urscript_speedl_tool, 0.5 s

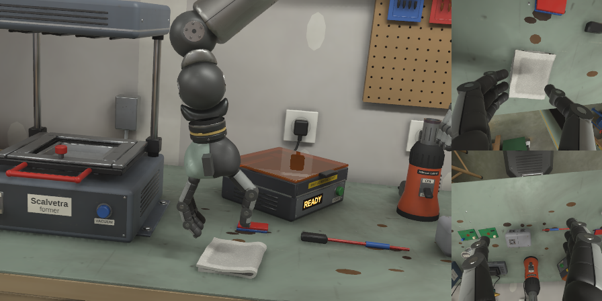R 437 163 841, 0 100 0, -100 0 9, 126, tips 0 -75 145, 23 74 147, 0 74 147, -23 74 147. L 16 335 867, 20 98 7, 98 -19 -11, 62, tips 0 40 145, 23 -39 147, 0 -39 147, -23 -39 147. Camera 407, 2 24 97, 100 -7 0

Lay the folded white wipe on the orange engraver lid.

speedl(in_tool([0.000, -0.003, 0.000, 0.00, 0.00, 0.00]), a=5) # right
rq_move(0) # right
set_thumb([0.000, 0.000, 0.000]) # right
set_index([0.000, 0.000, 0.000]) # right
set_middle([0.000, 0.000, 0.000]) # right
set_ring([0.000, 0.000, 0.000]) # right
speedl(in_tool([-0.006, 0.058, 0.050, 0.32, -0.16, -0.02]), a=5) # left
rq_move(130) # left
set_thumb([0.000, 0.000, 0.000]) # left
set_index([0.000, 0.000, 0.000]) # left
set_middle([0.000, 0.000, 0.000]) # left
set_ring([0.000, 0.000, 0.000]) # left
